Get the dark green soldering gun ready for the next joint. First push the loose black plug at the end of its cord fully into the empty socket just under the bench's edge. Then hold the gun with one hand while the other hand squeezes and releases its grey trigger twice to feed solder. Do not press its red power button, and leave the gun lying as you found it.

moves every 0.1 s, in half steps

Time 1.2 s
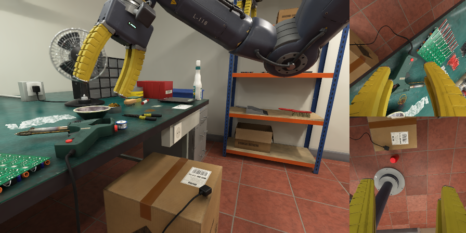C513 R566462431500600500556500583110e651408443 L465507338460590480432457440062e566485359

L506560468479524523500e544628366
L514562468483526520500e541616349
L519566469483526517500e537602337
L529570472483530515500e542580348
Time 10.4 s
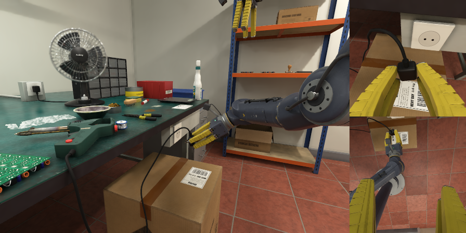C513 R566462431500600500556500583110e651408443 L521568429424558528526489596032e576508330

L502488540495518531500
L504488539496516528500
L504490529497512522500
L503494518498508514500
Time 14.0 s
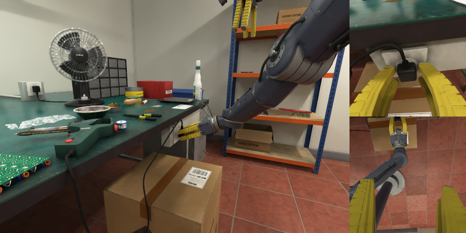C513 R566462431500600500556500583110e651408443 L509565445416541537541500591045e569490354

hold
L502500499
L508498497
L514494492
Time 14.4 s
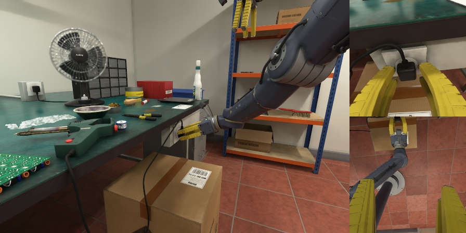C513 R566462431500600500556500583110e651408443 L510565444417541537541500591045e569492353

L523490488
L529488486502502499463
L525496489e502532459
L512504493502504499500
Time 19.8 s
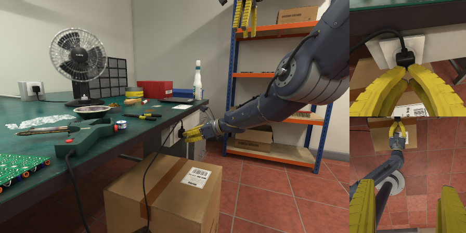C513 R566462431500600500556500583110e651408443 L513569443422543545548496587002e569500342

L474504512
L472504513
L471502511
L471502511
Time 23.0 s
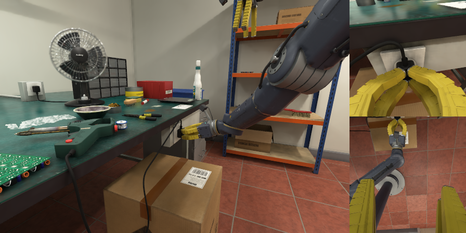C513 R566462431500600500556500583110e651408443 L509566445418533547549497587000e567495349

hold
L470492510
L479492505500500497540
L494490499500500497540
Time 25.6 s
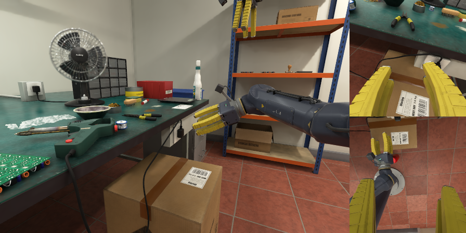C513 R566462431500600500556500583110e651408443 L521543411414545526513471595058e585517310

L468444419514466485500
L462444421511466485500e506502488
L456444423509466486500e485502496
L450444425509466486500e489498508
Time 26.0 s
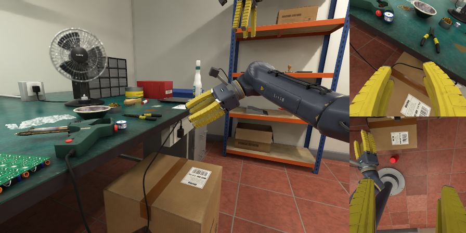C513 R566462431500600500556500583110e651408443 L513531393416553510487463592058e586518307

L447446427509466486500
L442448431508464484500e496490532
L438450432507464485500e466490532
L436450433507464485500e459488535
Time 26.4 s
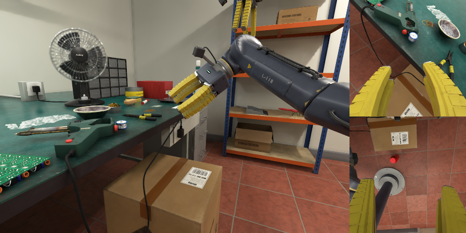C513 R566462431500600500556500583110e651408443 L501520378422563494461460583058e583517311

L431452436509466486500
L433458442511466485500
L431462444513468483500
L431464446513468483500
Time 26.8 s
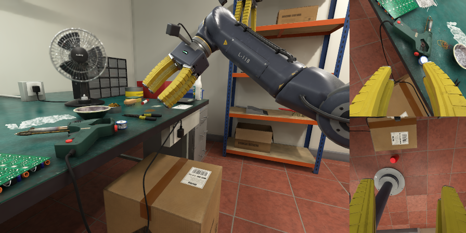C513 R566462431500600500556500583110e651408443 L487511365433572483438459567058e576513321

L432466448514470482500
L434472454514470482500
L434476457516472481500e446456562
L435482458516474481500e443454557
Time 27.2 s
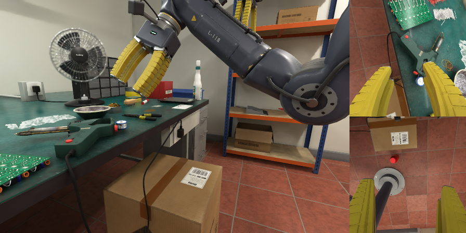C513 R566462431500600500556500583110e651408443 L472505355449583478420463547058e565505334

L436488460517474480500e435454543
L437492462517474480500
L440500465520476480500
L443510470520476480500
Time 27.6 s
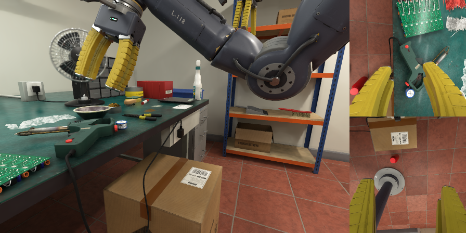C513 R566462431500600500556500583110e651408443 L459504346466592483408471526058e550495341

L448522473519478479500
L456532478519478479500e445460513
L468542484519478479500e457468509
L479548491519478479500
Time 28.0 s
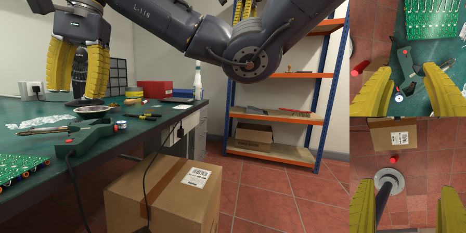C513 R566462431500600500556500583110e651408443 L449510342484598492401485507058e537487343

L488550494519482481500
L496546498515484484500
L500534500511488487500
L500520500507492492500
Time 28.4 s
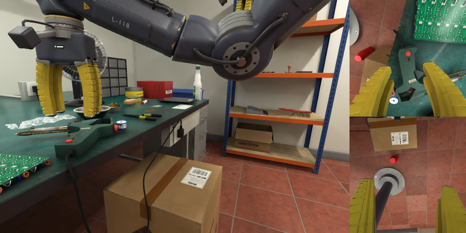C513 R566462431500600500556500583110e651408443 L448520341498600502400498493058e531486339

L500510500
hold
L500500500
hold
hold
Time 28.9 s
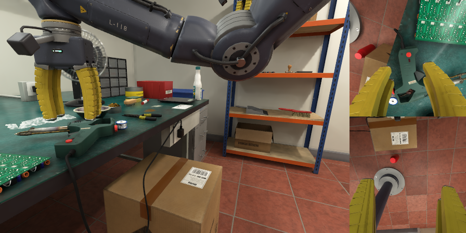C513 R566462431500600500556500583110e651408443 L448521341499600504400499492058e531487339

L500508500
L500520500
L501534502
L501542502500502500500
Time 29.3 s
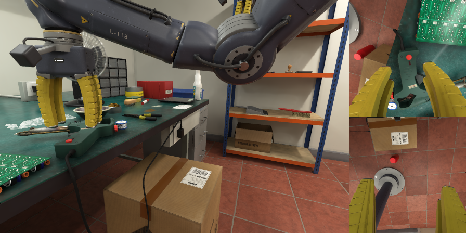C513 R566462431500600500556500583110e651408443 L448526341499600503400499492058e532488337

L501544502
L500542500
L501538502
L501532502
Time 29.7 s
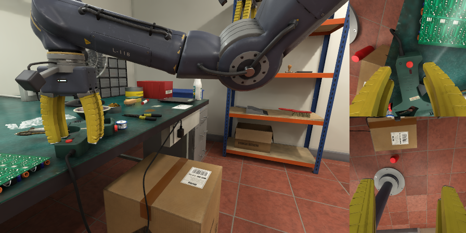C513 R566462431500600500556500583110e651408443 L448535341499600503400499493058e533491334

L500524500
L500514500
L500506500
hold
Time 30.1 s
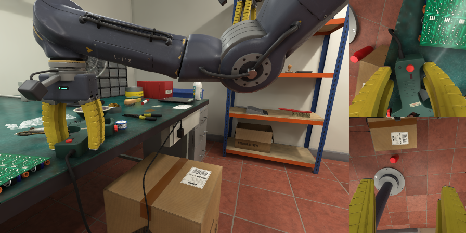C513 R566462431500600500556500583110e651408443 L448538342499600504400499493058e534492334

hold
L500500500500500500460
L500500500500500500460
L500500500500500500460
hold
L500500500500500500460
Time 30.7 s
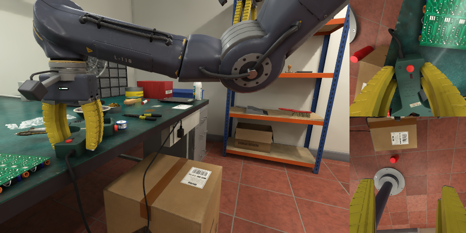C513 R566462431500600500556500583110e651408443 L448538342499600504400499493041e534492334

L500500500500500500460
L500500500500500500490
L500502500500500500490
L500502500500500500490
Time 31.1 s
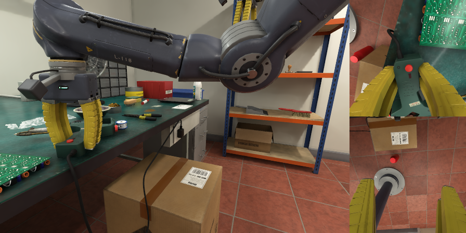C513 R566462431500600500556500583110e651408443 L448538342499600504400499493039e534492334

L500502500500500500490
L500502500500500500490
hold
L500504500500500500490
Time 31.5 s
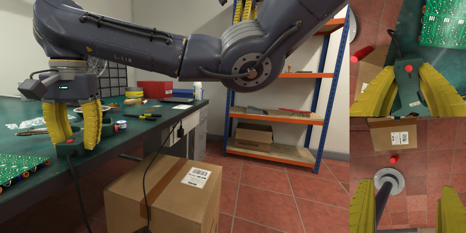C513 R566462431500600500556500583110e651408443 L448537342499600504400499493038e534492334

L500504500500500500490
L500504500500500500490
hold
hold
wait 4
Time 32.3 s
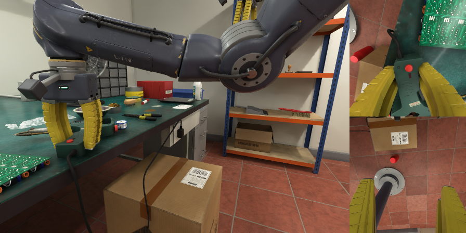C513 R566462431500600500556500583110e651408443 L448537342499600503400499493038e534492334

hold
hold
R498504501500498503471 L501496502
R498508504498496507500 L502488506
R495514506496490515500 L508472514502502499500e500496507
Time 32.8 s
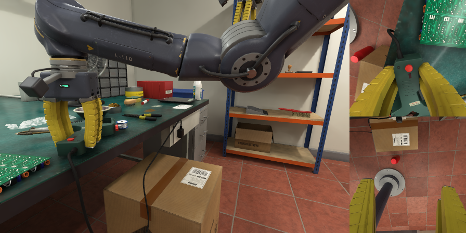C513 R565463432497600499554503584108e652410443 L448536342499600503400499493038e534492334

R491520509495486521500 L512456523503504498500e499492513
R489526508496482525500 L518444534505510494500
R487530509494480529500 L525440544506518491500
R488530511495480531500 L530444555509524489500e504450564
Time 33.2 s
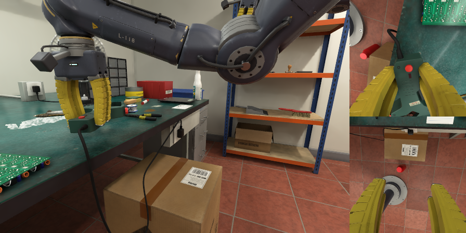C513 R563469434478597493540515590082e659424445 L453525350504600505400503503038e534488339

R487530512496482532500 L535454561511528485500e511426589
R485530511496482532500 L537460567511530485500e510412595
R485530511499480533500 L538466566511532485500e510410585
R485530511501482532500 L540470568514532485500e509416570
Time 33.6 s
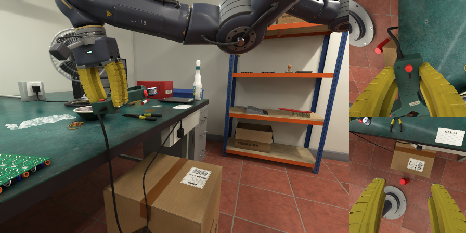C513 R560475436458590487522524594082e667441443 L461517363516598511404513526038e536472357

R485530511501482532500 L540474568514532485500e507418560
R485530511502484533500 L540476568514532485500e504430546
R485530511503484535500 L539476570517532485500e503444535
R481528509503484535500 L540480568519530486500e503454525
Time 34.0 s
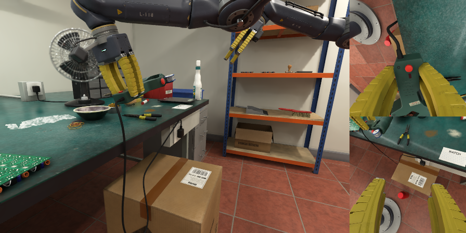C513 R556481438439577481504526596082e674458438 L469513378530594516415518550038e538458367

R482526509503484535500 L540482568519528486500e501458522
R482528509506486535500 L540482568521528487500
R482528509508488534500 L538482569521528487500e499454518
R480526507508488534500 L540486568521528487500e496450518
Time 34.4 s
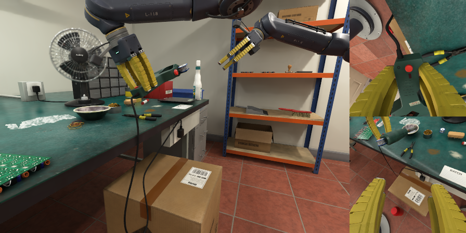C513 R552487440424561477487521597082e676472430 L478510393542588521430517569038e539449372

R479526508508488534500 L540486568523528488500e495458514
R478526507509490536500 L540486568525528489500
R476524505509492536500 L538486569525526489500
R475522503509492536500 L540488568525524489500
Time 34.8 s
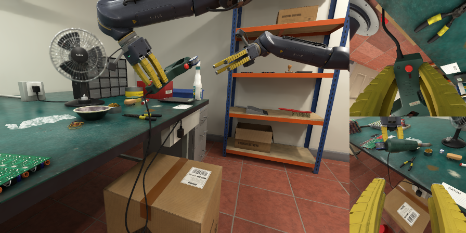C513 R547492442413541473475511596082e675484421 L487507407553581525447509584038e538443374

R475522503509494536500 L540488568526524488500
R474520502512494536500 L540488568526524488500
R471518501512496536500 L537488567527524490500
R469516498509498533500 L535490561526520491500
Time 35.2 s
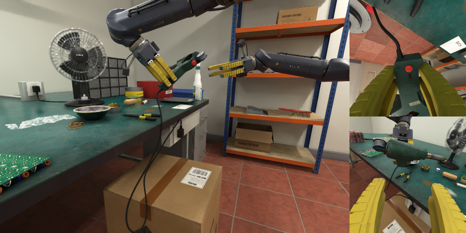C513 R541496442406519471470497595082e668493410 L495505422563572528464495593038e535441373

R469514495510498530500 L529492550523516491500
R472508496508498524500 L520496535517510493500
R474506495505500516500 L514498522511506495500
R480502497504500509500 L505498511506502498500
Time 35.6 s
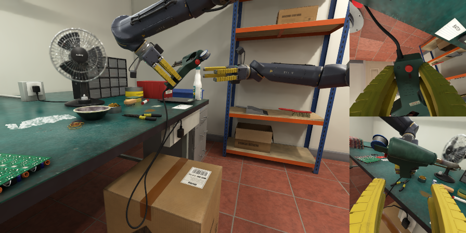C513 R536498441405506471470488595082e659496403 L500504429568567531470487595038e532442371

R488502497504500505500
hold
L500498500500500497500
hold
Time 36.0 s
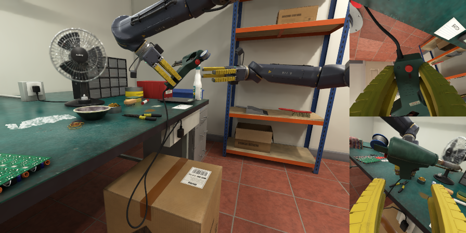C513 R535498441404505471470486595082e657496402 L499504429568566531470486594038e532442371

hold
R489500495
R477502492498500501500
R455504486
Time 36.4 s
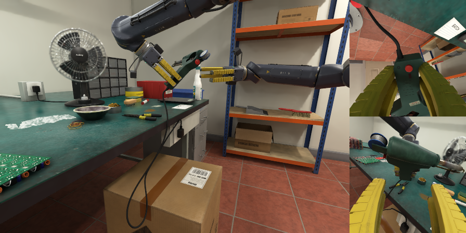C513 R531499440404504471470486595082e654495402 L499504429568566531470486594038e532442371

R440506482497498500500
R433504480
R436504480
R440502482
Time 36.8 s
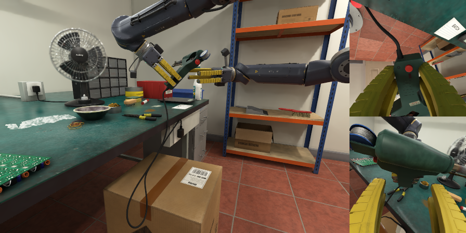C513 R517500436405504469469487594082e642490400 L499504429568566531470486594038e532442371

R445502483
R455500486
R462502488
R472500493
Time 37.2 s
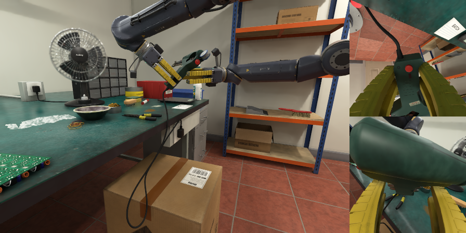C513 R508500433405504470469487594082e632485398 L499504429568566531470486594038e532442371

R484500495
R493502498
hold
R500500500498500501500
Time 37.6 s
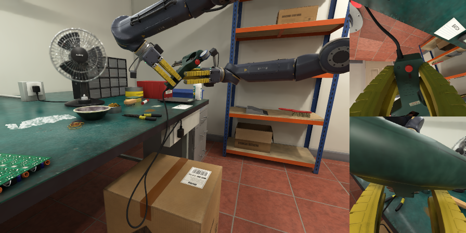C513 R506500432405504470470487594082e630484398 L499504429568566531470486594038e532442371

hold
R500500500500500500500
R500498500500500500460
hold
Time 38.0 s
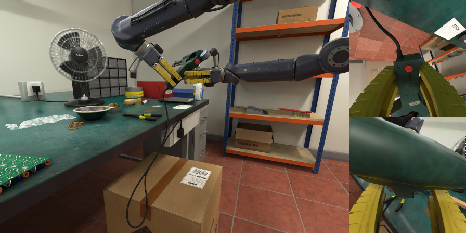C513 R506500432405503470470488594081e630484398 L499504429568566531470486594038e532442371

R500500500
hold
hold
hold
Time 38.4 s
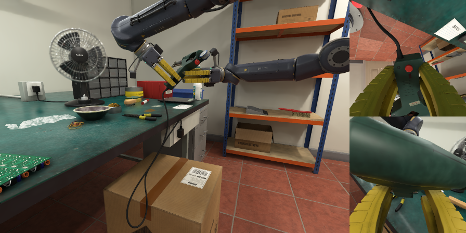C513 R506500432405503470470488595054e630484398 L499505429568567531470487594038e532442370

hold
hold
hold
hold
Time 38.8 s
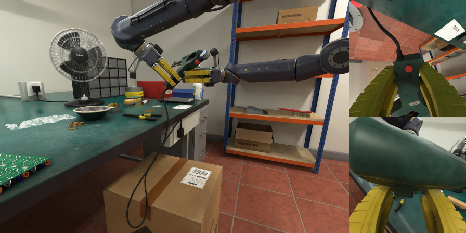C513 R507500433405503470470487595053e630484398 L499505429568567531469487594038e532442371

R499502498499498498524
hold
hold
hold
R498502494
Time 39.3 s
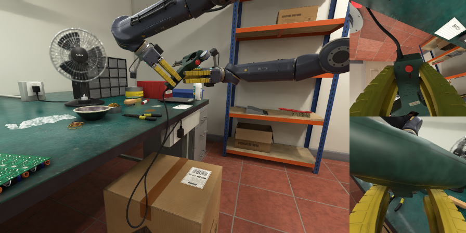C513 R506500433405503470470488595070e630484398 L499505429568566531471486595038e532442371

hold
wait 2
R500500500500500500464
hold
hold
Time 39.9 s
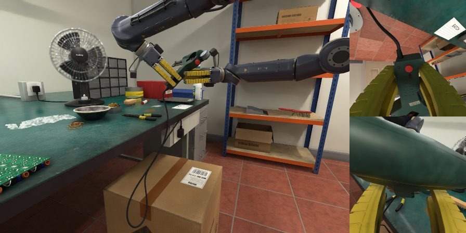C513 R506500432405503470470488594077e630484398 L499504429568566531470486594038e532442371

hold
hold
hold
L501496502
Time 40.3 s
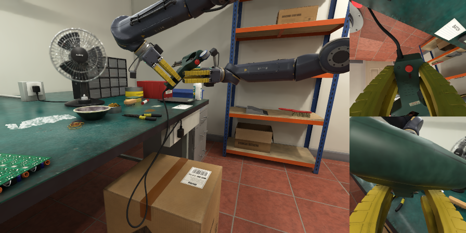C513 R506500432405503470470488595054e630484398 L499505429568567531470487594038e532442370

hold
hold
hold
R499502498499500498528
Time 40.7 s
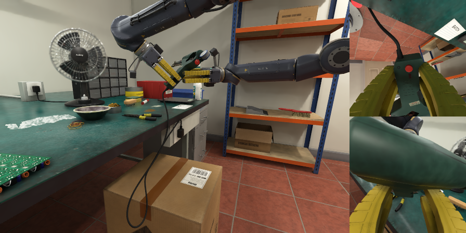C513 R506500432405503470470487595053e630484398 L499505429568567531470487594038e532442371

hold
hold
R499500496500498500500
hold
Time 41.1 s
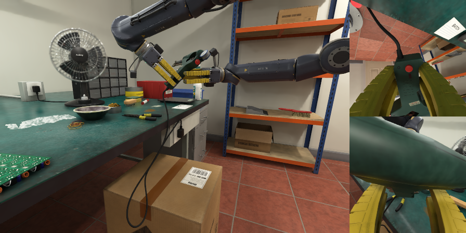C513 R506500432405503470470488595082e630484398 L499504429568566531470486594038e532442371

R501500502
hold
R500500500
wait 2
R511500505
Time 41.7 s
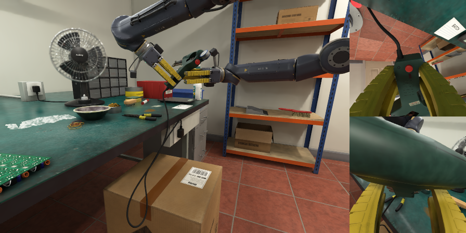C513 R506500432405503470470488595082e630484398 L499504429568566531470486594038e532442371

R523500508
R545500514
R561498520 L499500498
R574496523 L495500489497498500500
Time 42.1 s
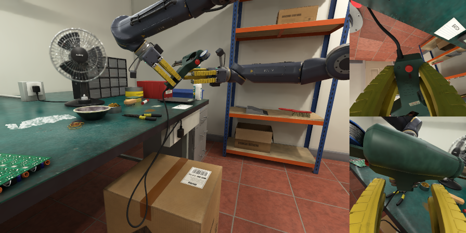C513 R515500435405504470470488595082e638489399 L499504429568566531470486594038e532442371

R574496523 L488500477491492501500
R574496523 L476502458484486505500
R568496522e562516517 L466506443476482505500
R551498515 L462508434475478506500
